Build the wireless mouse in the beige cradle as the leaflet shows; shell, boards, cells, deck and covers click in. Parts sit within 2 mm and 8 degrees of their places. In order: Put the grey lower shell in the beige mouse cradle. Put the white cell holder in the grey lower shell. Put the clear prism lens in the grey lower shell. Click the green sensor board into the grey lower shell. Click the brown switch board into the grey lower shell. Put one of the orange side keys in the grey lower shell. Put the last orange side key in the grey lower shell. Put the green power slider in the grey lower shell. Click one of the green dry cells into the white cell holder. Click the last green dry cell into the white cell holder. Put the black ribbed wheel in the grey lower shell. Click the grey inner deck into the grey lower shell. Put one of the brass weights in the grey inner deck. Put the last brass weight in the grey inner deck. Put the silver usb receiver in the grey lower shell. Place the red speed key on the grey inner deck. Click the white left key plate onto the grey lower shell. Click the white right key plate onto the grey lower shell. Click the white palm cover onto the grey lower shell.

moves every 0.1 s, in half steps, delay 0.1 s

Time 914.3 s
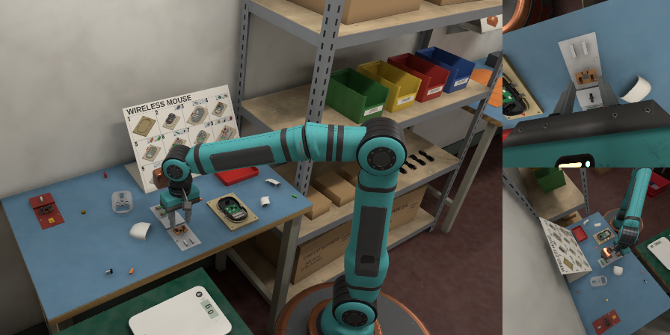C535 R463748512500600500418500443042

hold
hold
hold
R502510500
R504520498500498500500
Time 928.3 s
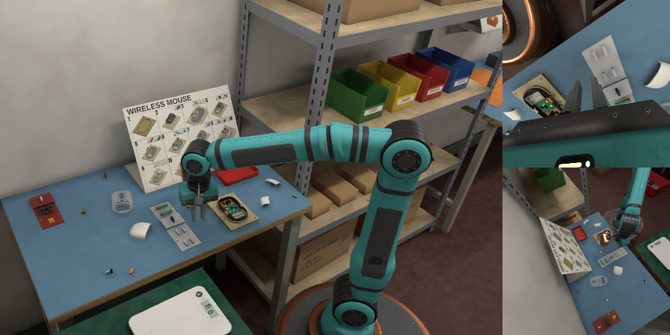C535 R475742510501600501404501471019

R378500383498546502500
R378500383498546502500
R378502383498548502500
R387510392498544500500
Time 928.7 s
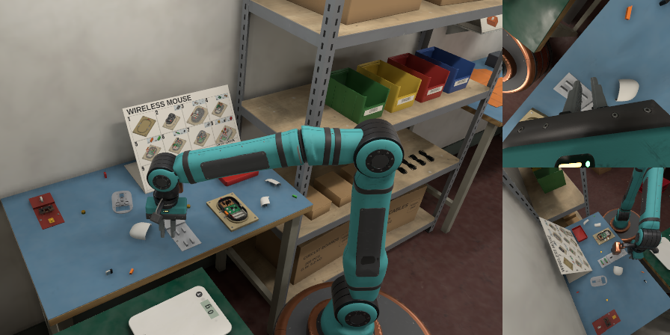C535 R452742488500600501400500500019

R401522407498538500500
R430530432498526500500
R459530460498516502500
R484522484
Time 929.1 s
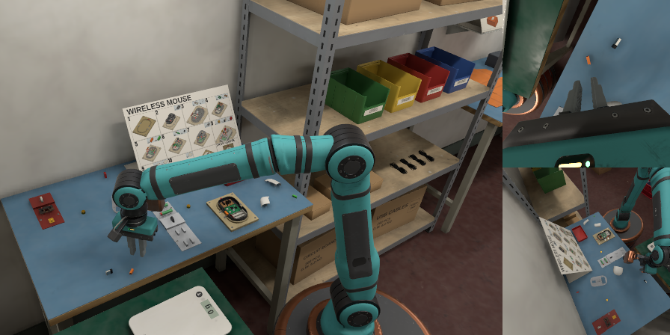C535 R436746473501600500402501521019

R498512496
hold
hold
hold
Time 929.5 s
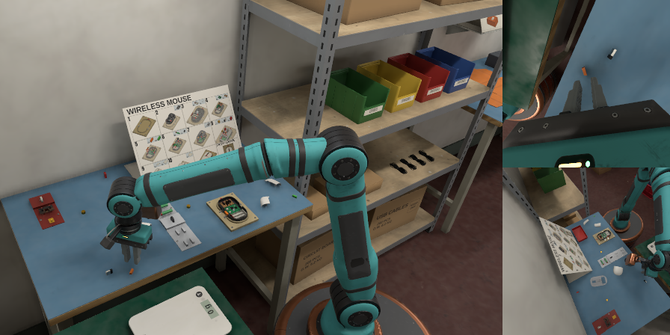C535 R435748472500600500403500523019

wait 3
R502498502
hold
hold
R504504496500498500500
R503514488500494500500
R500528484500492500500
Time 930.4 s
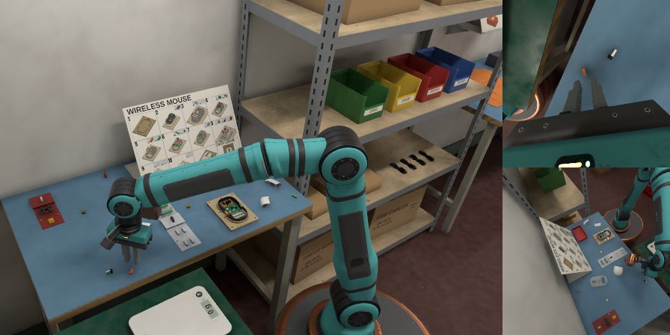C535 R435749472500600500402500522019

R500536484500492500500
R501532490
R501520494
R502508498
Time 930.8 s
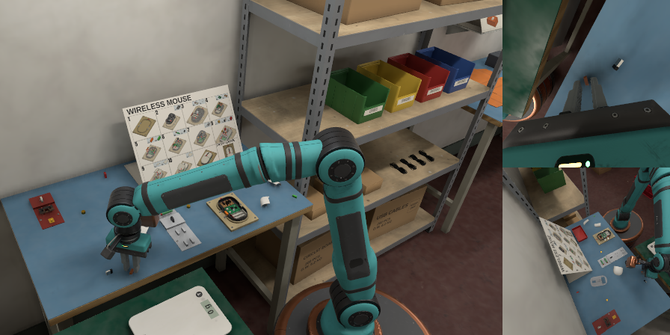C535 R434755470500600500402500518019

hold
hold
R502496502500500500482
hold
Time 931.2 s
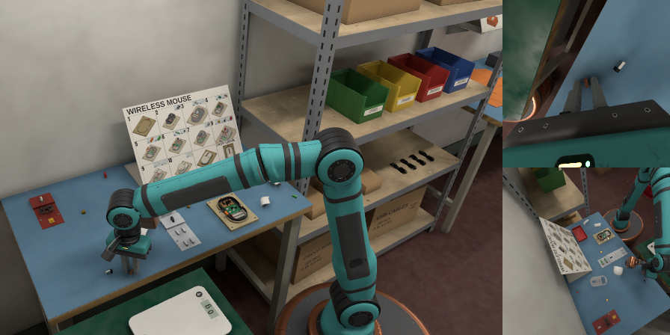C535 R434756469500600500402500518019

hold
hold
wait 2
R504478502500498500500
R507458505500492500500
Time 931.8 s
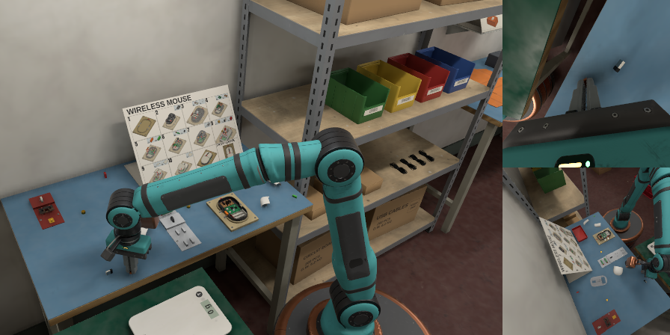C535 R434755469500600500402500518005

R518440518500472500500
R532438533500448500500
R548454551500418500500
R559470562500398500500
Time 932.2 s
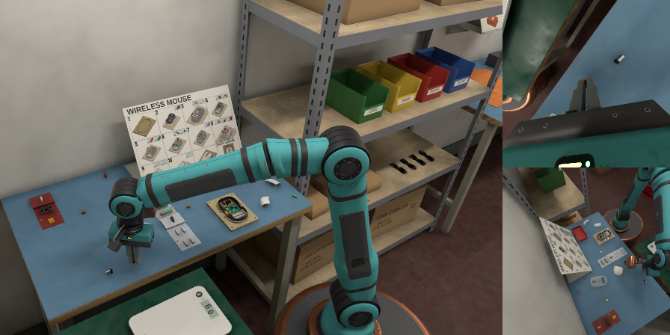C535 R438746474500600500400500493005

R566488569500386500500
R567494573500382502500
R569498573500380502500
R569496573500380502500
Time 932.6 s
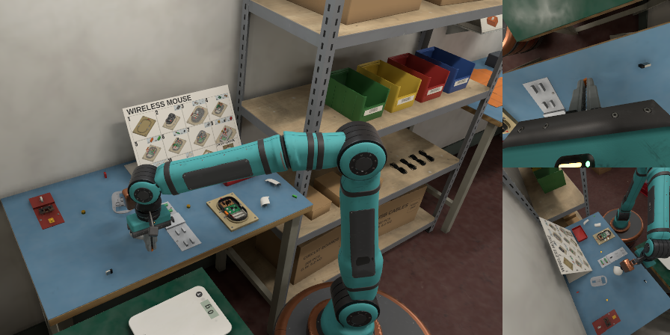C535 R449745485500600500426500433005

R569496573502378500500
R569496573502378500500
R569498573502378500500
R569498573500380500500
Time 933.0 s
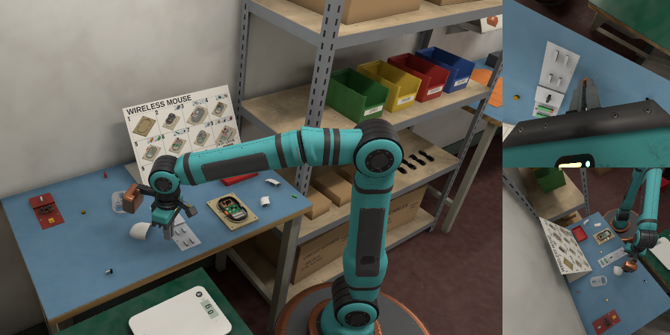C535 R460745497500600500487500401005

R569498573500380500500
R567496573500380500500
R569496573500380500500
R569498573502380500500
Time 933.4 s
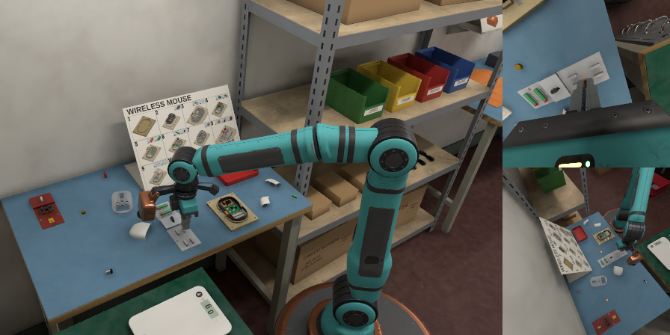C535 R471745509500600500554500416005

R569498573502380500500
R567498573502378498500
R567496571502378498500
R567498571502378498500
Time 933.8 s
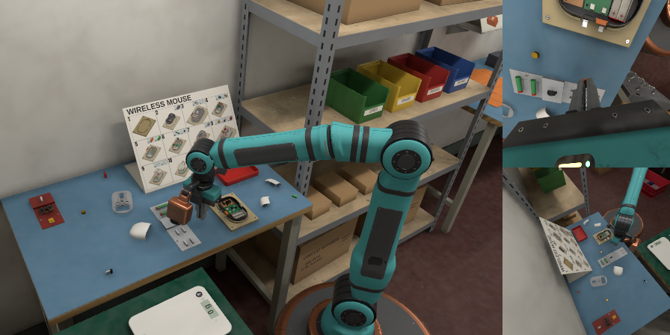C535 R481745520499600500593501462005

R569498571500380500500
R566500569500384500500
R558506562502400498500
R546512549502418498500
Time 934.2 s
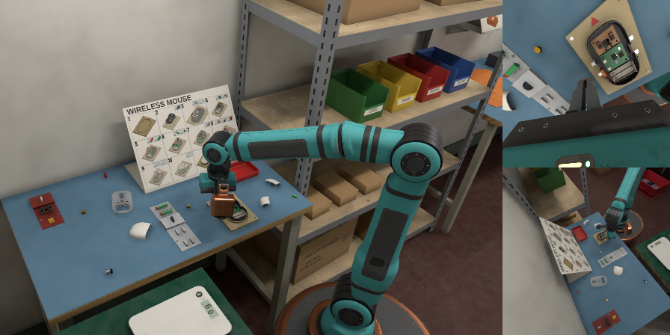C535 R491745531499600499596501529005

R530518531502448498500
R516520516502472500500
R507514505
hold
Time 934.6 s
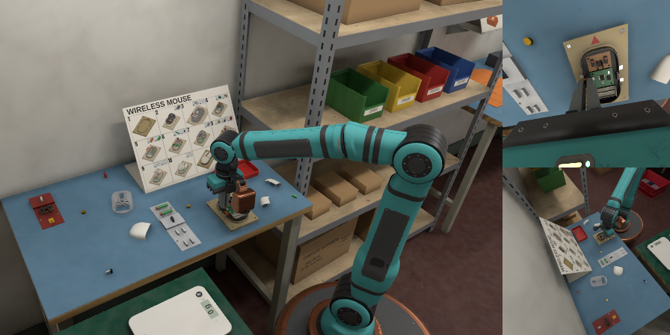C535 R496748537500600500582500557005

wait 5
R500500498
R500500498500498500500
hold
hold
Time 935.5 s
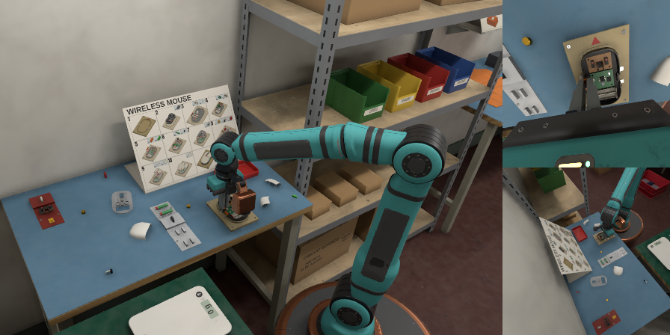C535 R496749537500600500582500557005

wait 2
R502502500
R502504500
R502508498
R502508498
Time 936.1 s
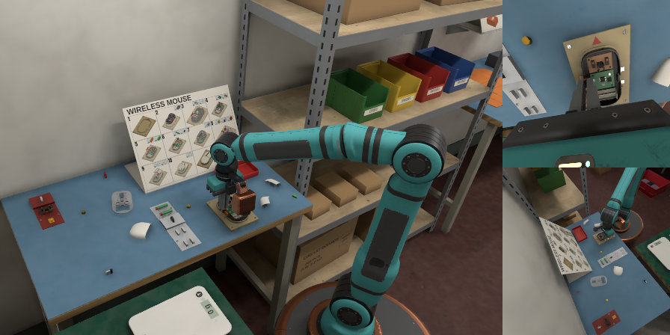C535 R496749537500600500582500558005

R502508498
hold
hold
R502500500
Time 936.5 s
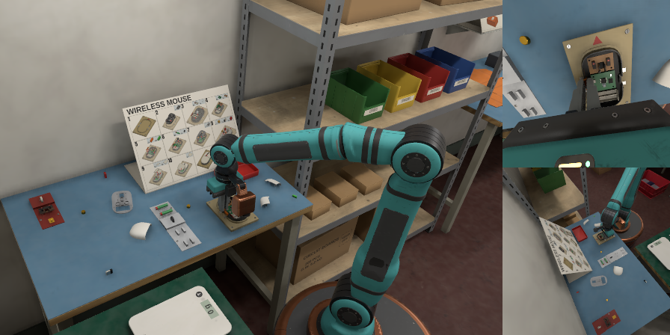C535 R496751537500600500582500558005

hold
hold
R502498500500500500510
R502498500500500500505
hold
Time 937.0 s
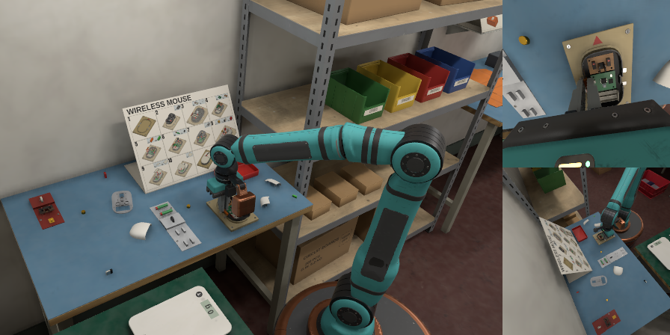C535 R496751537500600500582500558014

hold
R502488500
R502470500500502500500
R513456505498514500500
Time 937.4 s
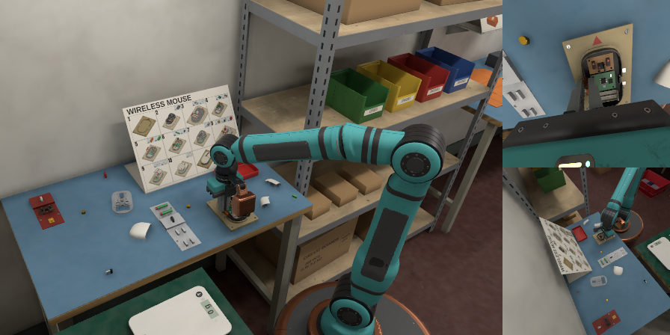C535 R496750537500600500582500557010

R527450511498536502500
R551458520498564504500
R570470530499590506500
R583482537499608508504
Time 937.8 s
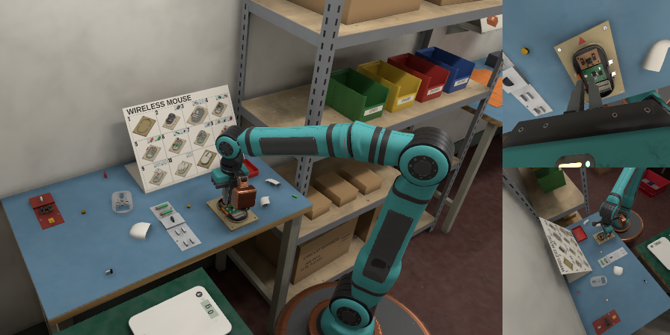C535 R503743539498600499595502531010

R587492540499616510500
R589496540501618510500
R591496540503618508500
R591498542505618507500
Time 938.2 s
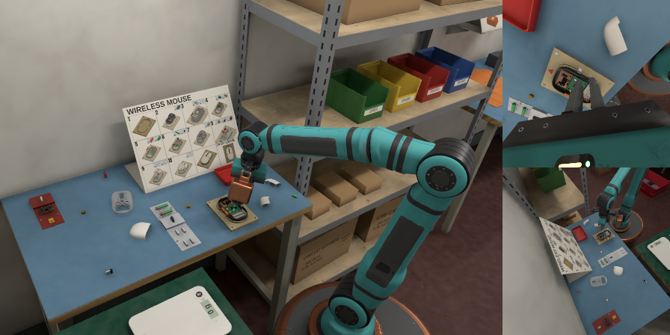C535 R517742546493600502593507464014

R591498542507618507500
R594498544507618505500
R593498542509616505500
R596498543508616503500
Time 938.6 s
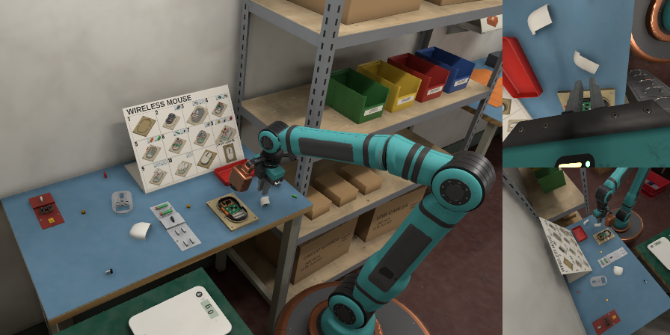C535 R530742553493599509557511418014

R595498541510618501500
R597500541510618499500
R595502539510616497500
R589510536510604497500
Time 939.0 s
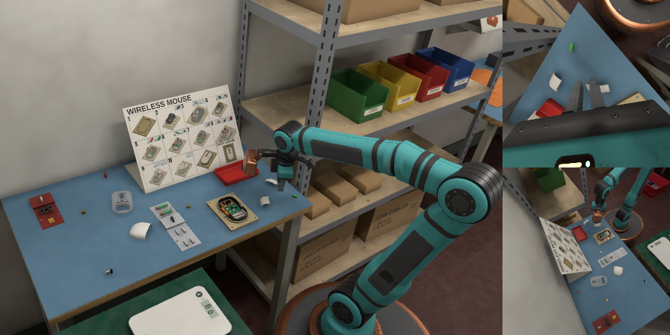C535 R548742560503599516484516403014

R574520530510588497500
R553528520508562497500
R531528510504536498500
R515522504502514498500
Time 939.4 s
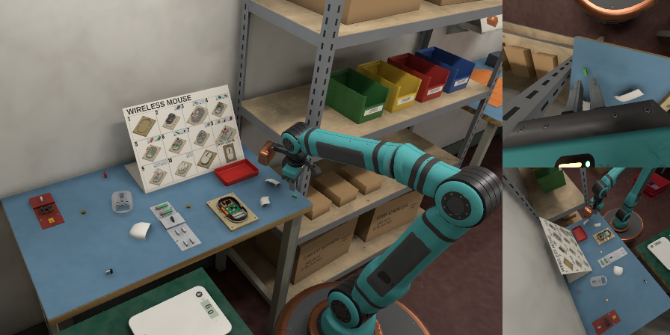C535 R557746564510598517448520417014

R506514501
hold
hold
hold
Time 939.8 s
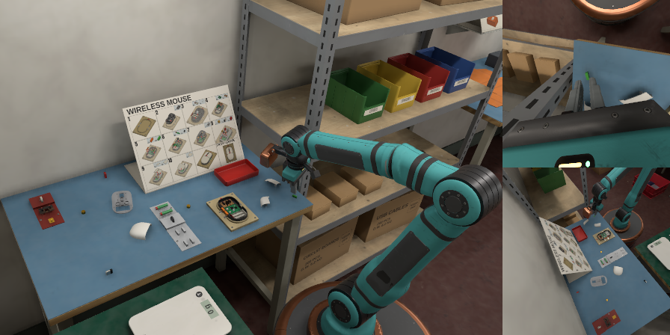C535 R558748565512598517445521419014

hold
R502518502500498500500
R504536504500496500500
R504544504
R504536502
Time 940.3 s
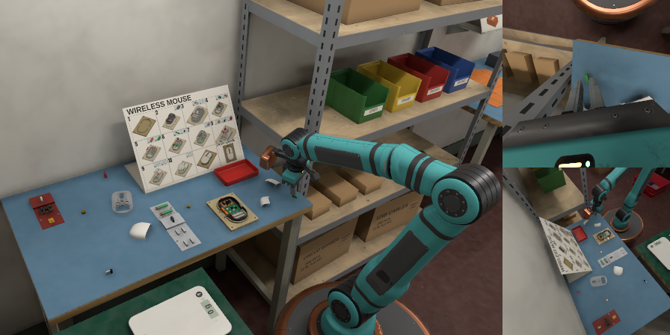C535 R559753565512598517446521418014

R504520500
hold
R502500500
hold
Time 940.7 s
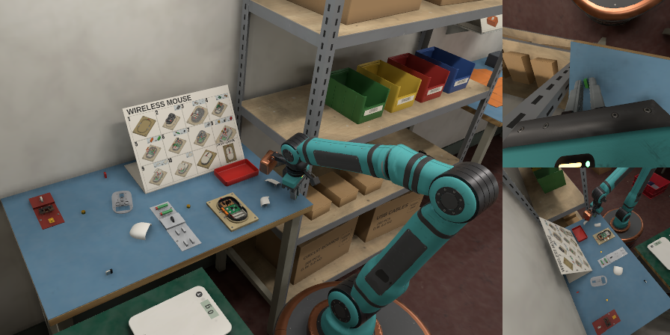C535 R559756565511598517446521418014

R500498500500500500487
hold
hold
R502504500
hold
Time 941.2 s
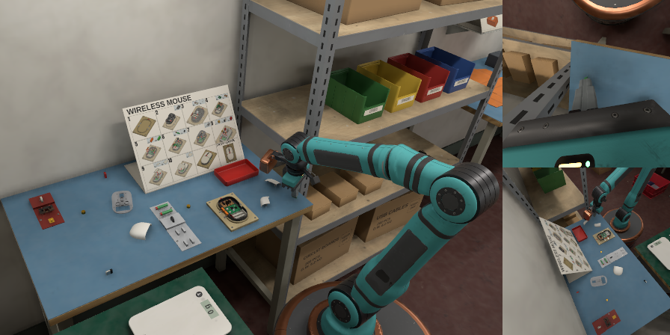C535 R559755565512598517446521418000

hold
hold
hold
R502494500
R502488500500500500514
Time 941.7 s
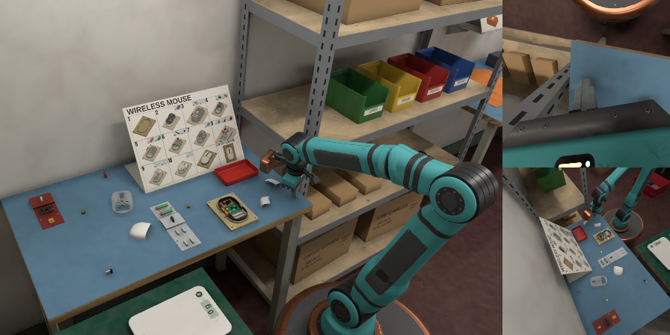C535 R559755565512598517446521418000

R500476498500500502500
R500468496498500502500
R500466496
R502472496498500502500
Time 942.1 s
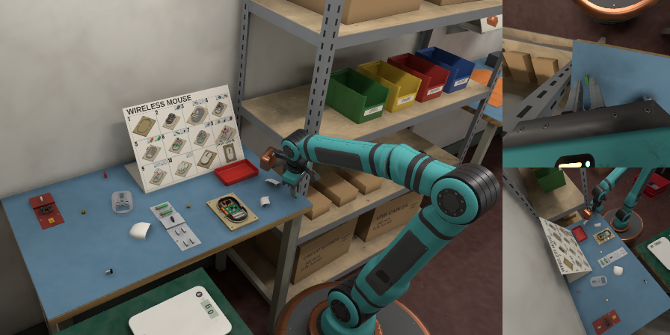C535 R559751565511598517446520418014

R502482498498500502500
R502490498
hold
hold
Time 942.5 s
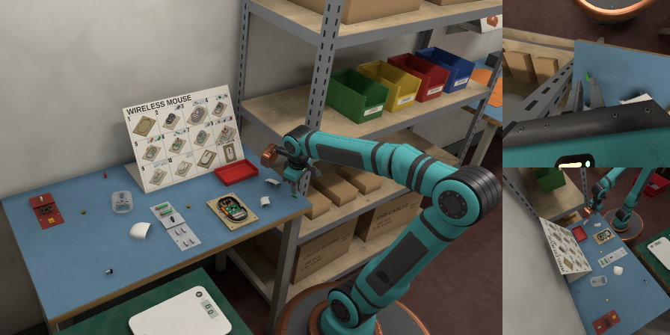C535 R559749565510598516446518418014

hold
R502516502
R500532504500502500500
R502538504
R502532504
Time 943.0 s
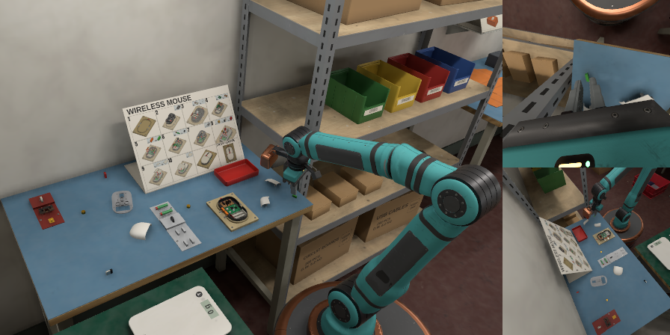C535 R559751565510598516446518418014

R502520502
R502514500
hold
hold
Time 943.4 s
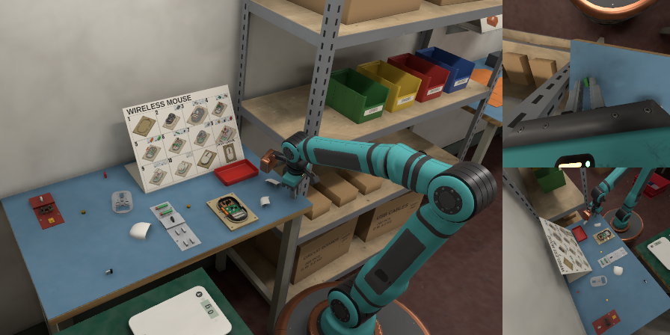C535 R559755566510598515445518418014

hold
R502498500500500500486
hold
hold
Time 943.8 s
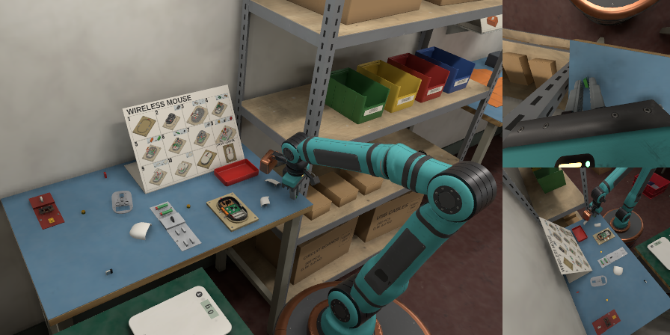C535 R559756566510598515445518418005

hold
hold
hold
R500484498
R495466495
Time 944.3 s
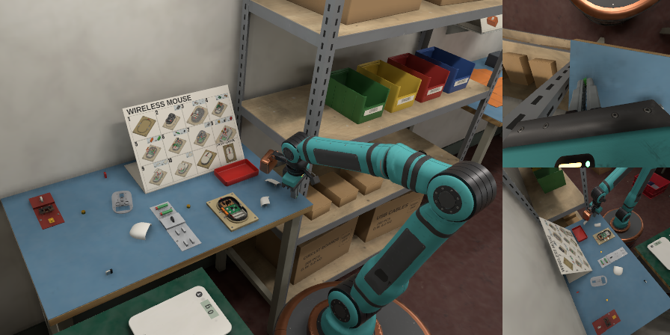C535 R559755566510598515446518418005

R474446485498506502500
R446438472495512505500
R409448458491520507500
R383466445489526507500
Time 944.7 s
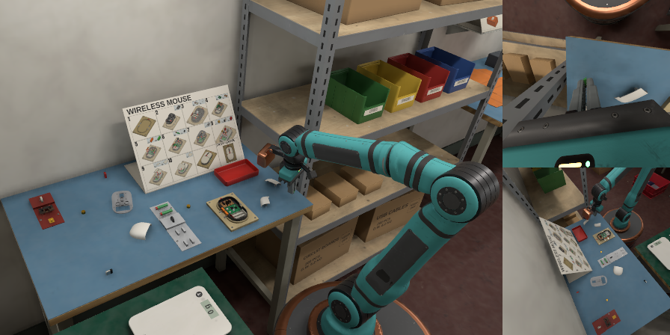C535 R551747562509599513441516421005

R366484437487530510500
R357494434487532512500
R357500434487532514500
R362504437489530513500
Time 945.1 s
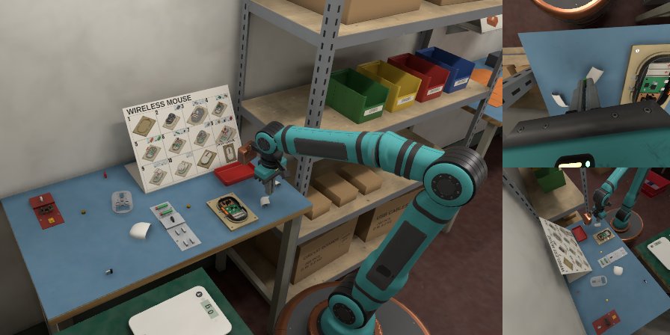C535 R529745552506600506427508432005

R381510445491526511500
R406516456491522509500
R442520472495514507500
R472518485
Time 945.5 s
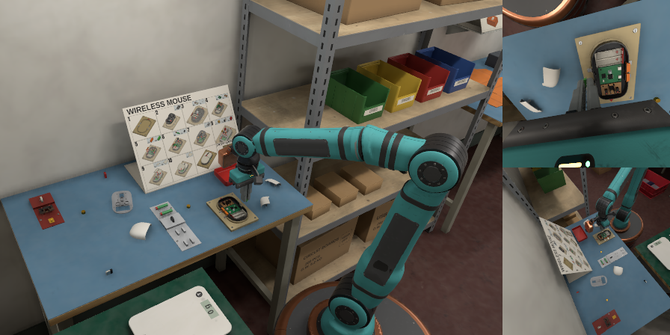C535 R511747545501600501419502442005

hold
hold
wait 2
R502504500
R502510500
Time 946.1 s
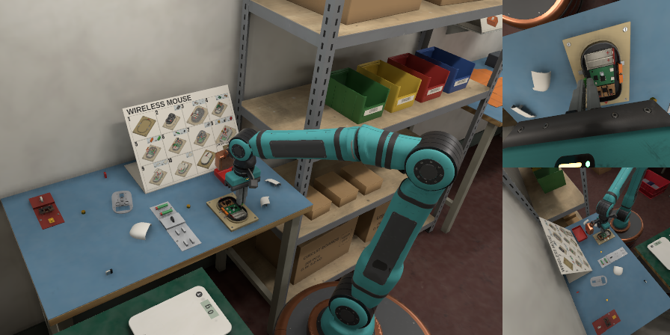C535 R510749544500600500418501443005

R502512500
R502510500
hold
hold
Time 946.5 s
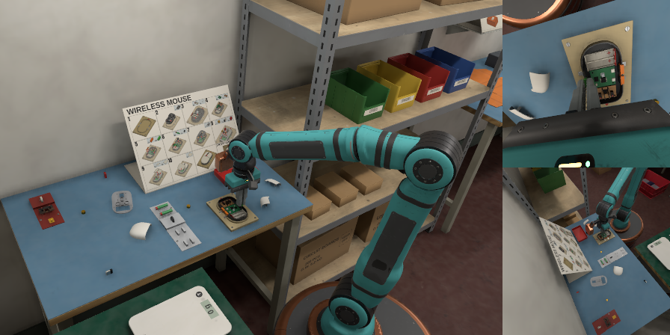C535 R510751544500600500418501443005

hold
R502498498500500500510
R502498498500500500505
hold
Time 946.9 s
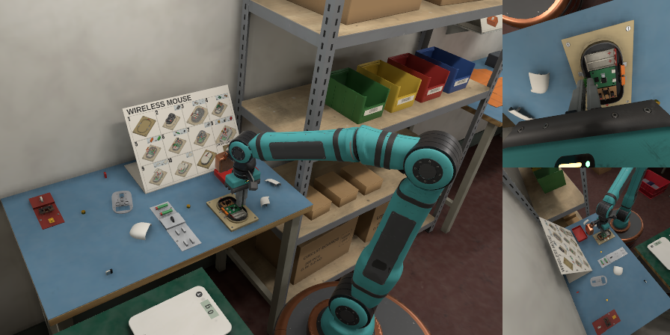C535 R510751544500600500418501443013

hold
R500496500
R500484500
R496468498
R473454497500500502500
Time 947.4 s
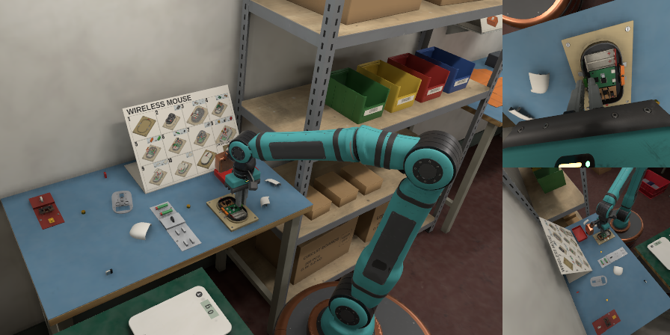C535 R510751544501600500418501443010

R443452495
R403462493
R370474491500500502540
R352486491502500502540
